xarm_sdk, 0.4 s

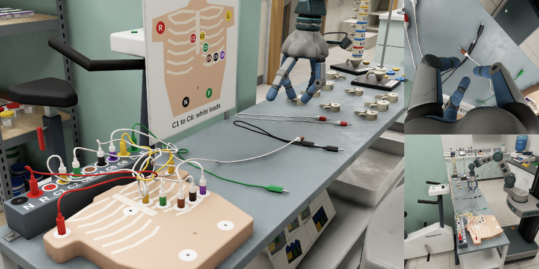R 495 -299 138, 1 9 -100, 11 99 9, 147, tips 0 -47 158, 18 0 157, 0 119 142, -18 0 157. Base. Camera 35 651 459, 58 -72 -39, -78 -63 0
arm.set_servo_cartesian([494.8, -298.7, 138.0, 174.9, -0.2, 173.9])
arm.set_gripper_position(778)
arm.move_thumb(0.0, -47.2, 157.6)
arm.move_index(17.9, 0.0, 157.3)
arm.move_middle(0.0, 118.7, 142.2)
arm.move_ring(-17.7, 0.0, 157.5)
base.move(0.0, 0.0, 0.0)

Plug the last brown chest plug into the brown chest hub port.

arm.set_servo_cartesian([495.0, -305.8, 79.7, 175.5, -0.2, 174.0])
arm.set_gripper_position(777)
arm.move_thumb(0.0, -47.4, 157.6)
arm.move_index(17.5, 0.0, 157.1)
arm.move_ring(-17.5, 0.0, 157.3)
